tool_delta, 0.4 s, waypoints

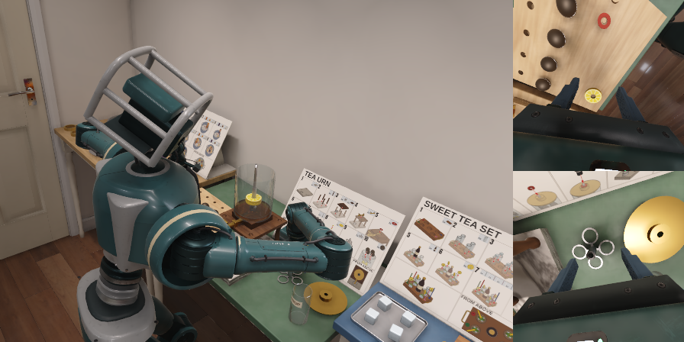R 193 830 985, 10 99 10, 69 1 -73, 80. L -255 776 1284, 0 100 -1, -52 -1 -85, 68. Base. Camera 907, 3 45 89, 100 -7 0

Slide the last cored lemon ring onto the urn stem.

R500500500 L415504572500500500500
